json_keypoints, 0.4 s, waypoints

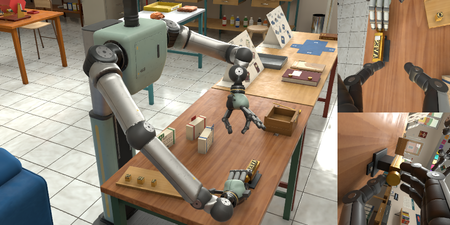R 637 -129 858, -4 99 -16, -32 14 94, 26, tips 0 -24 145, 23 20 146, 0 20 147, -23 19 146. L 539 14 976, 24 -52 -82, -97 -5 -26, 38, tips 0 29 145, 23 -103 129, 0 -27 147, -23 -102 129. Base. Camera 1003 -1197 1714, -49 75 -46, 85 53 -3
{"right": {"points": [641.9, -247.3, 877.8, 644.2, -132.3, 836.4, 629.3, -125.8, 879.7], "thumb": [0.0, -23.7, 144.8], "index": [23.0, 19.9, 146.2], "middle": [0.0, 20.2, 146.7], "ring": [-23.0, 18.6, 146.4]}, "left": {"points": [510.4, 76.3, 1074.5, 511.5, 13.0, 968.5, 567.3, 15.6, 983.3], "thumb": [0.0, 28.9, 144.8], "index": [23.0, -102.7, 128.8], "middle": [0.0, -26.6, 146.5], "ring": [-23.0, -102.3, 129.2]}, "base": [0.0, 0.0, 0.000]}

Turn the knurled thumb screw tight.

{"right": {"points": [642.4, -247.2, 878.2, 635.2, -131.3, 844.8, 640.0, -126.6, 872.4], "thumb": [0.0, -4.6, 137.7], "index": [23.0, 11.9, 144.0], "middle": [0.0, 10.3, 143.6], "ring": [-23.0, 9.8, 143.3]}, "left": {"points": [510.3, 76.5, 1074.5, 511.6, 13.2, 968.6, 567.2, 15.8, 983.3], "thumb": [0.0, 28.9, 145.0], "index": [23.0, -102.3, 129.2], "middle": [0.0, -26.7, 146.5]}, "base": [-0.1, -0.1, 0.000]}
